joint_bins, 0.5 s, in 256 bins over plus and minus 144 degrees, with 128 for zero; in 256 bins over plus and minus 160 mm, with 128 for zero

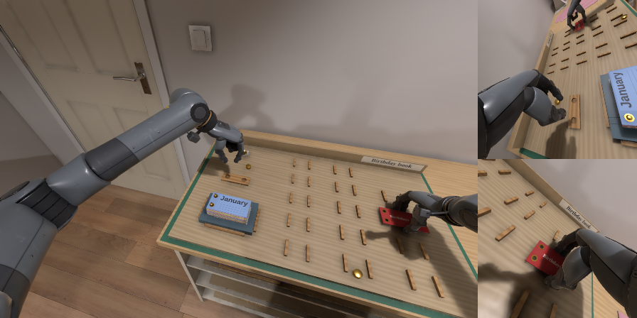R joints 78 113 -112 107 -102 22 -146, 458 -471 30, -1 0 -100, 97 -23 -1, 55, tips 17 12 124, 27 83 125, 6 83 124, -13 40 66. L joints 55 43 -43 97 83 -70 -21, 602 43 122, 0 0 -100, -28 96 0, 7, tips 17 -29 123, 25 -63 125, 6 -44 75, -13 -40 67. Torso joints 617. Base. Camera 133 2 558, 73 2 -68, 3 -100 0

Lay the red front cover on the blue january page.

128 129 129 129 130 129 126 97 128 131 128 128 124 128 128 124 128 128 128 125 128 128 128 128 128 128 128 20 128 128 128 128 128 128 128 128 128 128 128 128 128 128 128 128
